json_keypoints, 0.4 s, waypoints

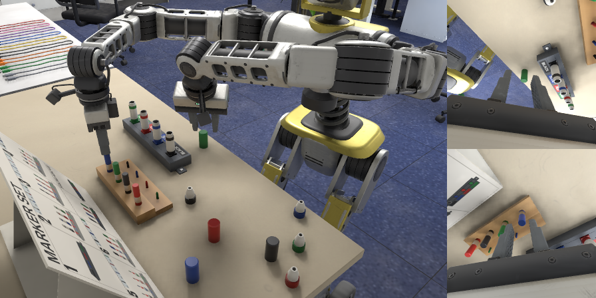R 497 -304 104, 0 0 -100, -51 -86 0, 28. L 331 -130 155, -31 -22 -92, 58 -82 0, 35. Base. Camera 854 387 601, -62 -54 -57, -66 75 1
{"right": {"points": [497.4, -304.7, 224.0, 509.4, -283.5, 104.1, 485.1, -325.0, 104.0]}, "left": {"points": [368.4, -103.5, 266.4, 347.1, -152.6, 155.5, 315.1, -107.2, 155.4]}, "base": [0.0, 0.0, 0.000]}

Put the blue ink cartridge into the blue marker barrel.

{"right": {"points": [496.8, -304.3, 200.5, 508.9, -283.6, 80.4, 484.5, -325.1, 80.5]}, "left": {"points": [368.4, -103.5, 266.4, 347.2, -152.6, 155.5, 315.2, -107.2, 155.4]}, "base": [0.1, -0.1, 0.000]}
